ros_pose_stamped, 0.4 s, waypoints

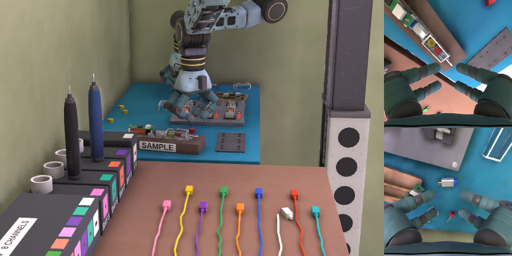R 371 -213 33, 5 -17 -98, 97 26 0, 38, tips 19 -27 111, 19 27 111, -19 27 111, -19 -27 111. L 292 279 74, 0 0 -100, -77 -64 0, 22, tips 19 19 109, 19 -19 109, -19 -19 109, -19 19 109. Base. Camera 160 1763 526, 9 -95 -30, -100 -9 0
right_pose: {position: {x: 0.3706, y: -0.2132, z: 0.0328}, orientation: {x: 0.607, y: 0.790, z: -0.055, w: 0.072}}
right_gripper: {position: 0.0375}
right_thumb: {thumb_x: 0.0185, thumb_y: -0.0271, thumb_z: 0.1114}
right_index: {index_x: 0.0186, index_y: 0.0266, index_z: 0.1111}
right_middle: {middle_x: -0.0186, middle_y: 0.0268, middle_z: 0.1114}
right_ring: {ring_x: -0.0186, ring_y: -0.0268, ring_z: 0.1114}
left_pose: {position: {x: 0.2920, y: 0.2789, z: 0.0739}, orientation: {x: 0.905, y: -0.425, z: -0.002, w: 0.001}}
left_gripper: {position: 0.0223}
left_thumb: {thumb_x: 0.0187, thumb_y: 0.0195, thumb_z: 0.1093}
left_index: {index_x: 0.0186, index_y: -0.0190, index_z: 0.1092}
left_middle: {middle_x: -0.0186, middle_y: -0.0190, middle_z: 0.1093}
left_ring: {ring_x: -0.0186, ring_y: 0.0187, ring_z: 0.1092}
base: {forward: 0.0000, left: 0.0000, turn_left: 0.000}

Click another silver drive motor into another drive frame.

right_pose: {position: {x: 0.3697, y: -0.2121, z: 0.0023}, orientation: {x: 0.607, y: 0.789, z: -0.055, w: 0.072}}
right_gripper: {position: 0.0374}
right_thumb: {thumb_x: 0.0185, thumb_y: -0.0274, thumb_z: 0.1115}
right_index: {index_x: 0.0186, index_y: 0.0269, index_z: 0.1112}
right_middle: {middle_x: -0.0186, middle_y: 0.0271, middle_z: 0.1115}
right_ring: {ring_x: -0.0186, ring_y: -0.0274, ring_z: 0.1113}
left_pose: {position: {x: 0.2915, y: 0.2782, z: 0.0737}, orientation: {x: 0.905, y: -0.425, z: -0.002, w: 0.001}}
left_gripper: {position: 0.0222}
left_thumb: {thumb_x: 0.0189, thumb_y: 0.0202, thumb_z: 0.1093}
left_index: {index_x: 0.0186, index_y: -0.0195, index_z: 0.1094}
left_middle: {middle_x: -0.0186, middle_y: -0.0187, middle_z: 0.1091}
left_ring: {ring_x: -0.0186, ring_y: 0.0183, ring_z: 0.1089}
base: {forward: 0.0001, left: 0.0000, turn_left: 0.000}
